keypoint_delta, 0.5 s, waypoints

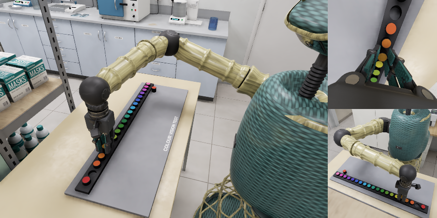R -191 564 522, 0 100 1, -97 0 24, 22. Camera 1486, 3 60 80, 100 -4 0

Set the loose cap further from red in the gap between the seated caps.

R500510500478500505522500494
